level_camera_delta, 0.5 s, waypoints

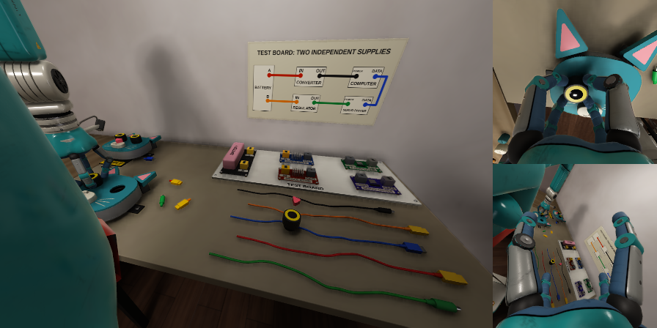R 230 -144 -21, -68 18 71, 74 11 67, 126, tips 0 -73 123, 72 0 123, 0 72 123, -72 0 123. L -384 243 332, -2 100 0, 75 1 66, 35, tips 0 25 123, 22 0 122, 0 -24 124, -27 0 124. Base. Head 46 31. Camera 309, 0 52 85, 100 0 0

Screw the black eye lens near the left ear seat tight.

R500500500 L501493500500501500502t500500500i501500499m500499500r500500500 E501500
